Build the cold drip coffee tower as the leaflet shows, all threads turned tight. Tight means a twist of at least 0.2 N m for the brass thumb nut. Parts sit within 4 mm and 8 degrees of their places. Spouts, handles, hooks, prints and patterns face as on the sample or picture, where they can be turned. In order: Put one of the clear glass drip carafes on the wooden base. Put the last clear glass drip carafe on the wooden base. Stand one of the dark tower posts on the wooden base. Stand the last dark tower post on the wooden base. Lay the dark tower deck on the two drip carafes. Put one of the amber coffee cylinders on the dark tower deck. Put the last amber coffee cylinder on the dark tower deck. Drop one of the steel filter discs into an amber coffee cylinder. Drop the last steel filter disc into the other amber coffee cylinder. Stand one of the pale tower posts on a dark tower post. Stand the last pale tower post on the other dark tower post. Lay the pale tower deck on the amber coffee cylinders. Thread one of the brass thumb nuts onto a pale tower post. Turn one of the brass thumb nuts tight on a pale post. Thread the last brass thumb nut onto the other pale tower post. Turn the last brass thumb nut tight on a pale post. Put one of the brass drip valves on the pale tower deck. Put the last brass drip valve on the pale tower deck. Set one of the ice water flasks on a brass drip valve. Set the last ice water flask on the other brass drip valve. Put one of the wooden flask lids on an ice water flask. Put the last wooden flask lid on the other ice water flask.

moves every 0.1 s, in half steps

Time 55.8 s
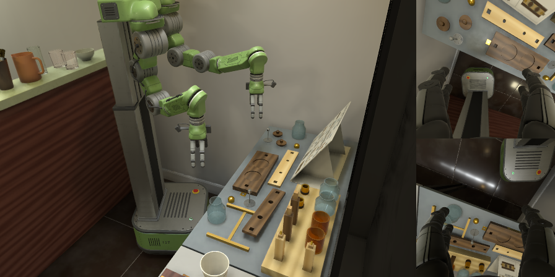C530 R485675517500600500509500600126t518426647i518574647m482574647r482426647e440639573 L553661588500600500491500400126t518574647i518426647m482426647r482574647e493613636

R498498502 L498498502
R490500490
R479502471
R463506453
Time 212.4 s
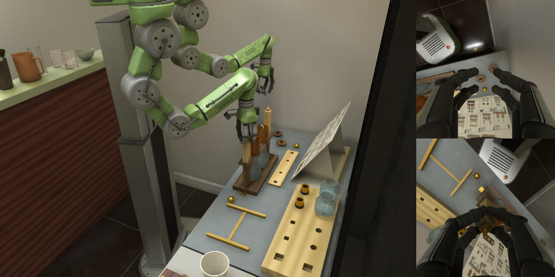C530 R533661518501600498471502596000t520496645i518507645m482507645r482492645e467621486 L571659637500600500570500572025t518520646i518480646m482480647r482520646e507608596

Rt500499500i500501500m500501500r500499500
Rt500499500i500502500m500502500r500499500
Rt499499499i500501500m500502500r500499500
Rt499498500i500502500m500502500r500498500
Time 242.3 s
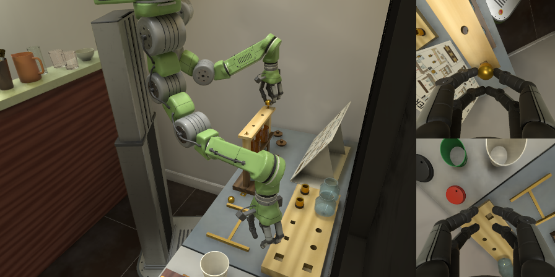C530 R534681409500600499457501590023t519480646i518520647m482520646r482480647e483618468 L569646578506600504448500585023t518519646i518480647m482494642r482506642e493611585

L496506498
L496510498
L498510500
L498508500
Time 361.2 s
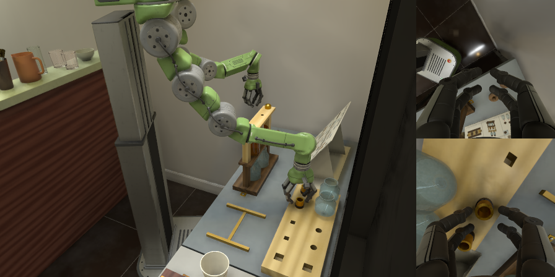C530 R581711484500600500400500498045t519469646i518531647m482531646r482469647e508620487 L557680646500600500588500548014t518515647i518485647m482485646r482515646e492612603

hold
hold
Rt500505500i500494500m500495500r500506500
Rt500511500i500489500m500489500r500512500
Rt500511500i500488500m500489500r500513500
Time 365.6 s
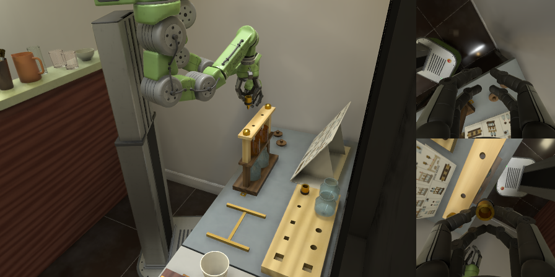C530 R539634566500600500400500495024t519479647i518520647m482507642r482496642e489600514 L557680645500600500588500547014t518515647i518485647m482485646r482515646e492612602

Re494458494
R498498498
hold
B500500499
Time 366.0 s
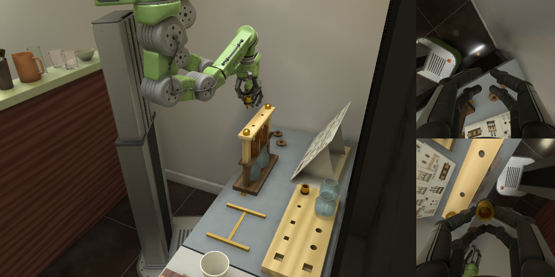C530 R539634566500600500400500495024t519479647i518520647m482507642r482496642e489600514 L557680645500600500588500547014t518515647i518485647m482485646r482515646e492612602

B500500490
B500501474
B499502456
B499502444
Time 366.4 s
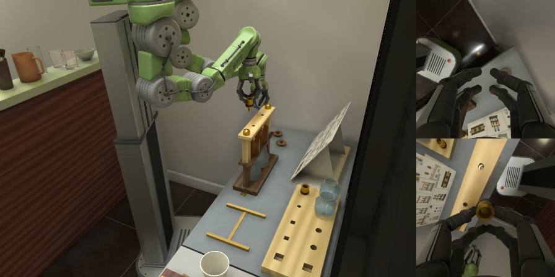C530 R541634558500600500400500504024t519479647i518520647m482507642r482496642e487600512 L566681635500600500592500539014t518515647i518485647m482485646r482515646e497612599

B500502438
B500502438
B499501445
B499501456
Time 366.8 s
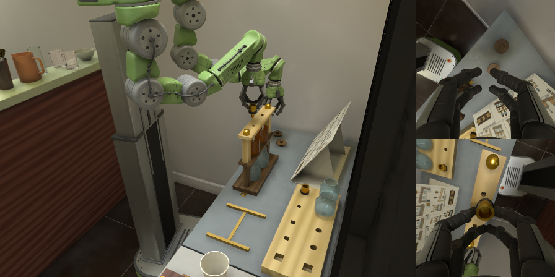C530 R543634542500600500402500521024t519479647i518520647m482507642r482496642e481600506 L581681614500600500598500522014t518515647i518485647m482485646r482515646e507612590

Ri500475490 B500501474
hold
hold
hold
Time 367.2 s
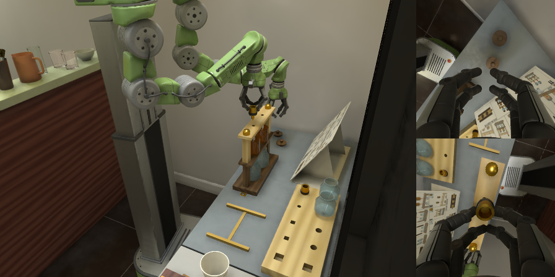C530 R543634540500600500403500524024t519480647i518520647m482507642r482496642e480600505 L583680610500600500598500519014t518515647i518485647m482485646r482515646e509612588

hold
hold
R496506496
R498514496
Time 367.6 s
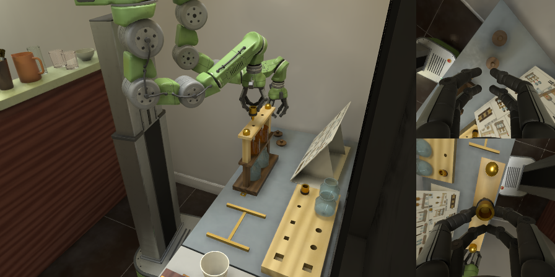C530 R543636540500600500403500524024t519480647i518520647m482507642r482496642e480600505 L583680610500600500598500519014t518515647i518485647m482485646r482515646e509612588

R498514498
R498510500e502502500
Re502498500
hold
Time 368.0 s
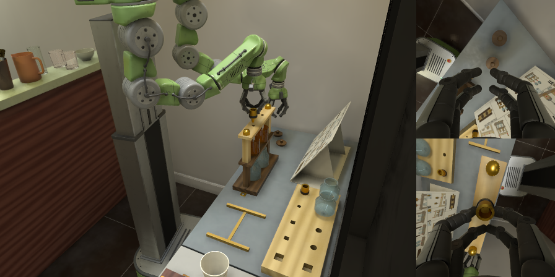C530 R543638540500600500403500524024t519480647i518520647m482507642r482496642e480602504 L583680610500600500598500519014t518515647i518485647m482485646r482515646e509612588

hold
hold
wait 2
R496500498
hold
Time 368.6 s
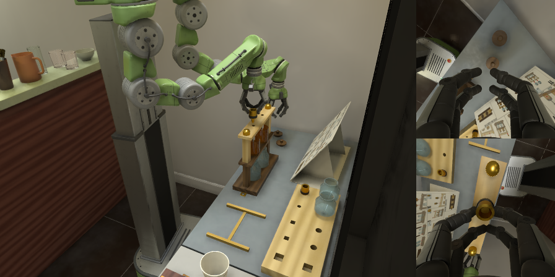C530 R543638539500600500403500524024t519480647i518520647m482507642r482496642e479602504 L583680610500600500598500519014t518515647i518485647m482485646r482515646e509612588

hold
R498496498
hold
hold
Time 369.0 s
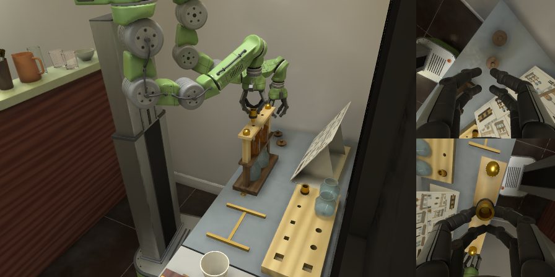C530 R543638539500600500403500524024t519480647i518520647m482507642r482496642e479602504 L583680610500600500598500519014t518515647i518485647m482485646r482515646e509612588

R498502500
R498508500
R500510498
R500510498
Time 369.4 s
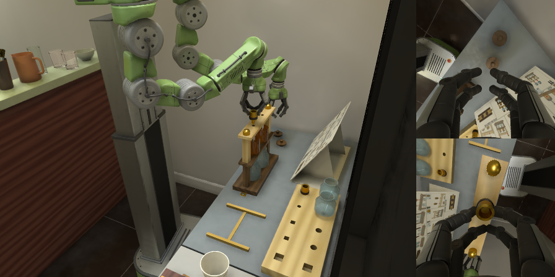C530 R543640539500600500403500524024t519480647i518520647m482507642r482496642e479603504 L583680610500600500598500519014t518515647i518485647m482485646r482515646e509612588

R498508500e500498500 Le502502500
R498508500e500498500
R498510498e500502500
R496510498e500502498
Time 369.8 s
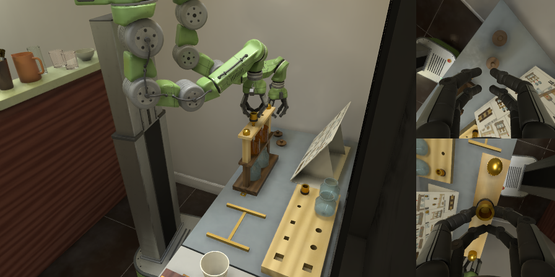C530 R544642539500600500403500524024t519480647i518520647m482507642r482496642e479604504 L583681610500600500598500519014t518515647i518485647m482485646r482515646e509613588

R496508498e500500498
R496508500e500500500
R498510500e500500500
R498510498
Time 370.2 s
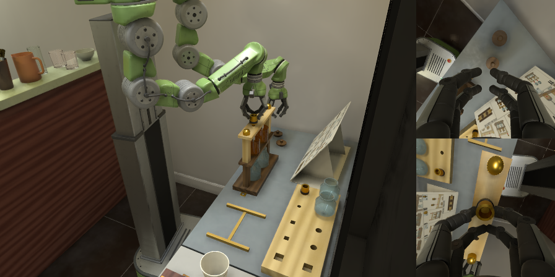C530 R544644540500600500403500524024t519480647i518520647m482507642r482496642e479604504 L583680610500600500598500519014t518515647i518485647m482485646r482515646e509612588

R496510498
R496508498
R498508500
R498508500
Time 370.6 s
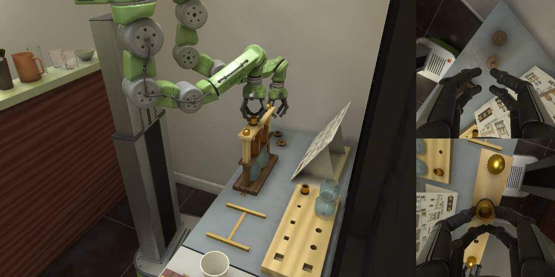C530 R544647540500600500403500524024t519480647i518520647m482507642r482496642e478605504 L583680610500600500598500519014t518515647i518485647m482485646r482515646e509612588

R498508498
R496504498
R496502498
hold
hold
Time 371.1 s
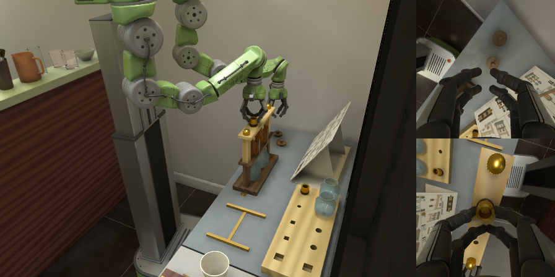C530 R543647540500600500403500524024t519480647i518520647m482507642r482496642e478606504 L583680610500600500598500519014t518515647i518485647m482485646r482515646e509612588

R498500498t500509497i500487496m500494498r500506498
R498498498t500499500i500499500m500499500r500501500
Ri500501500m500501500r500499500
Rt500499500i500501500m500501500r500499500
Rt500499500i500502500m500502500r500498500
Rt500498500i500502500m500503500r500497500
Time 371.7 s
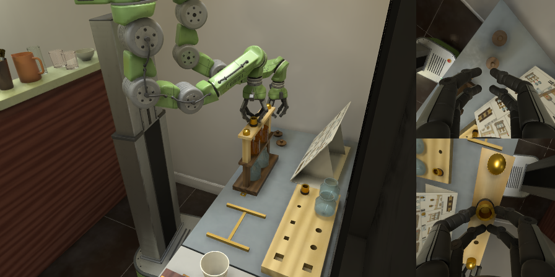C530 R544647539500600500403500524030t519477647i518523647m482509643r482493643e478606504 L583680610500600500598500519014t518515647i518485647m482485646r482515646e509612588

Rt500493500i500506500m500512502r500486502
R496498500t500494500i500504500m500514503r500484503
Rt500498500m500513503r500485503
Rt500502500i500500499
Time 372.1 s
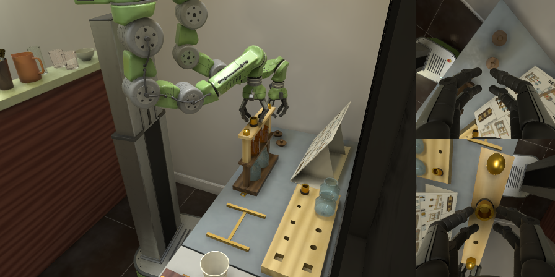C530 R543647540500600500403500524039t519471647i518527647m482522646r482479646e478606504 L583680610500600500598500519014t518515647i518485647m482485646r482515646e509612588

R498486498t500498500i500504500m500508501r500491501
R498470498m500507500
R498462498i500504500m500505500
R498464500
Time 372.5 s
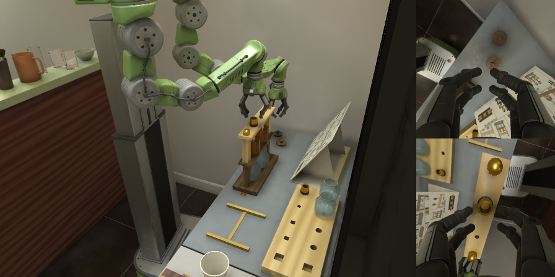C530 R544642539500600500403500524044t519470647i518530647m482530647r482471647e479603504 L583680610500600500598500519014t518515647i518485647m482485646r482515646e509612588

R496470500
R496478498r500499500
R498488498
hold
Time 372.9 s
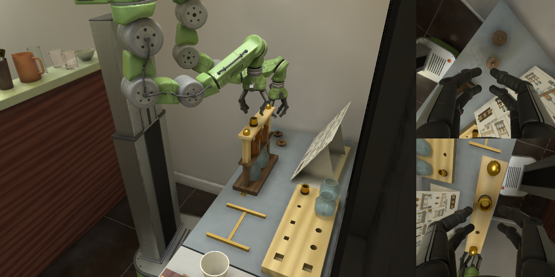C530 R544638539500600500403500524046t519469647i518531647m482530647r482470647e479600504 L583680610500600500598500519014t518515647i518485647m482485646r482515646e509612588

hold
B502500502
B511501510
B524502522
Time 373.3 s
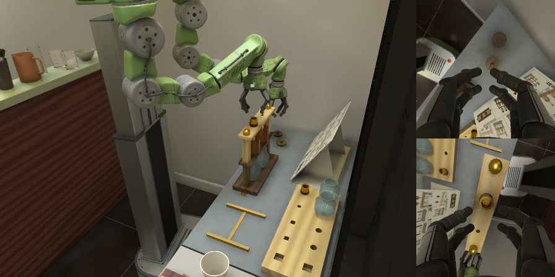C530 R545637541501600500403501522046t519469647i518531647m482530647r482470647e481600504 L583680612501600500598499521014t518515647i518485647m482485646r482515646e510612588

B535502532
B540503537
B540503536
B534503530
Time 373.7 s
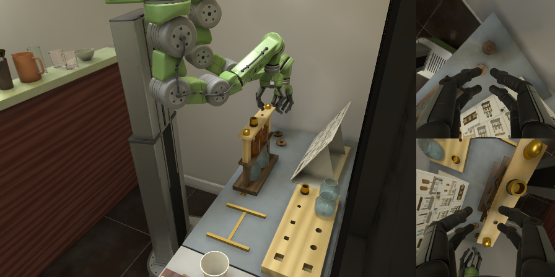C530 R564638546500600500401500512046t519469647i518531647m482530647r482470647e501600504 L593681621500600500595500532014t518515647i518485647m482485646r482515646e520612590

B521502519
hold
hold
R482494498
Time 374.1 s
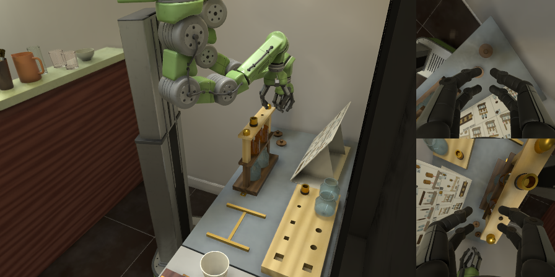C530 R565638549500600500400500510046t519469647i518531647m482530647r482470647e506600504 L593680624501600500594500534014t518515647i518485647m482485646r482515646e523612591

hold
hold
hold
hold
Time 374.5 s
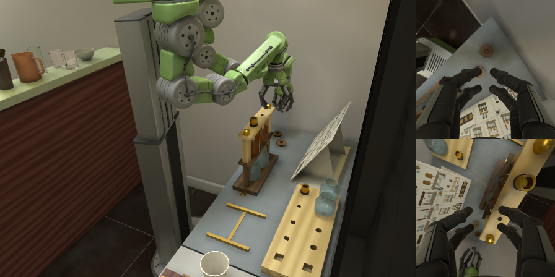C530 R565638548500600500400500510046t519469647i518531647m482530647r482470647e507600504 L594681624500600500594500534014t518515647i518485647m482485646r482515646e524612591

hold
hold
hold
R504514482 L496496498
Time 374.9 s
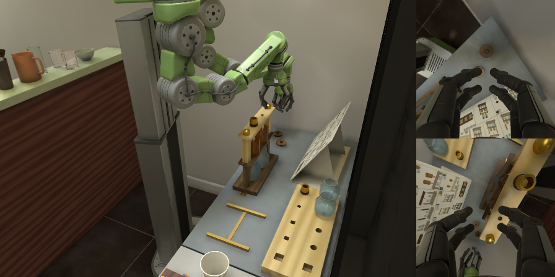C530 R565638548500600500400500510046t519469647i518531647m482530647r482470647e507600504 L593680624500600500594500534014t518515647i518485647m482485646r482515646e524612591

R519532462500498500500e502512484
R531548447500496500500e501516478
R536560435500494500500
R536564429
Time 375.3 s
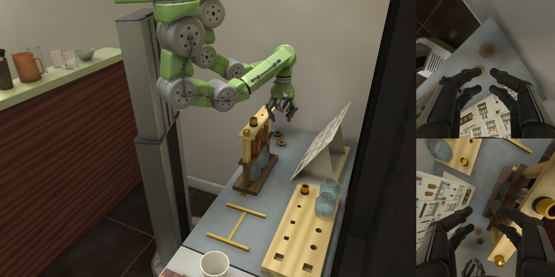C530 R572650536499600500400499506046t519469647i518531647m482530647r482470647e507604500 L594681624500600500594500534014t518515647i518485647m482485646r482515646e524612591

R536562429500496498500
R534564429500494498500
R536566427500494498500
R538566429500494498500
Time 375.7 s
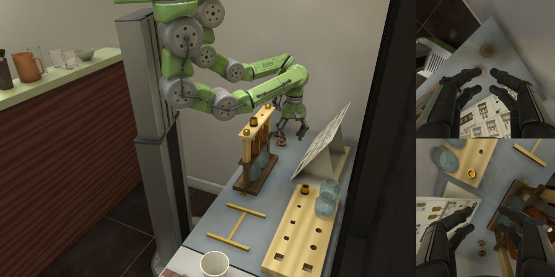C530 R581664521500600500400500503046t519469647i518531647m482530647r482470647e508610495 L594680624500600500594500534014t518515647i518485647m482485646r482515646e524612591

R538564429500494498500
R536568431
R532574435498496498500
R523584451
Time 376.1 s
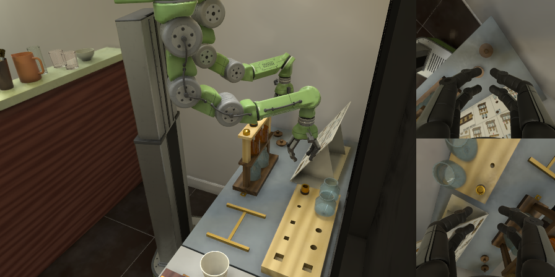C530 R589680507500600500400500499046t519469647i518531647m482530647r482470647e513613491 L594680624500600500594500534014t518515647i518485647m482485646r482515646e524612591

R515592466500498498500
R507598480500498498500
R502600488
R500588496
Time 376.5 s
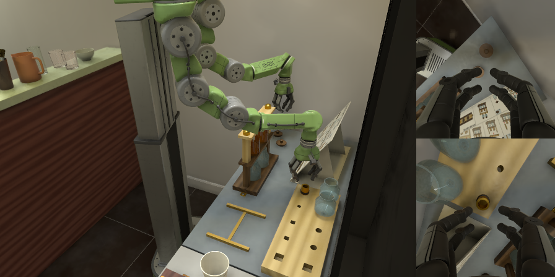C530 R590699503499600500400499498046t519469647i518531647m482530647r482470647e517617490 L594680624500600500594500534014t518515647i518485647m482485646r482515646e524612591

R500570500
R498546502
R496526500
R496512500
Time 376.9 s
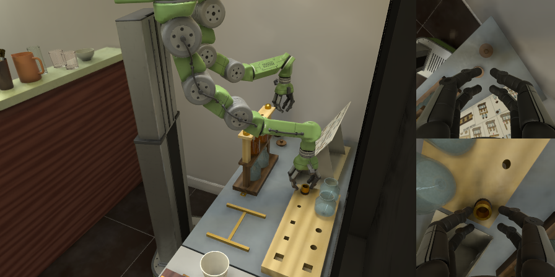C530 R591711503500600500400500498046t519469647i518531647m482530647r482470647e520617491 L594680624500600500594500534014t518515647i518485647m482485646r482515646e524612591

hold
hold
hold
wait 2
R500498498
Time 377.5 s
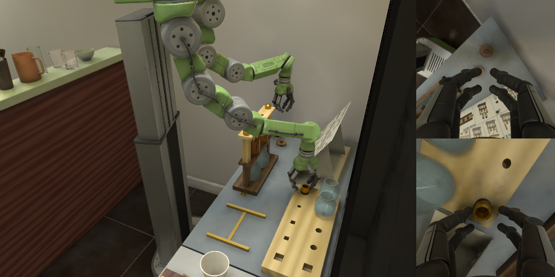C530 R591711503500600500400500498046t519469647i518531647m482530647r482470647e520617491 L594680624500600500594500534014t518515647i518485647m482485646r482515646e524612591

hold
hold
hold
R502500500
R504502500
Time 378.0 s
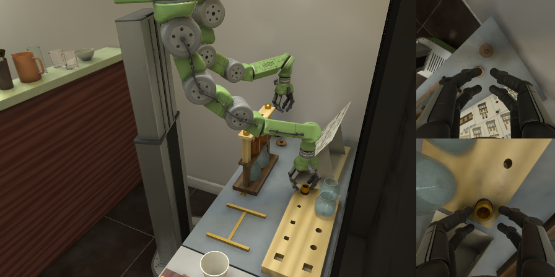C530 R591711503500600500400500498046t519469647i518531647m482530647r482470647e521617491 L594680624500600500594500534014t518515647i518485647m482485646r482515646e524612591

hold
hold
hold
Rt500507500i500494500m500495500r500506500
Rt500512500i500488500m500489500r500511500
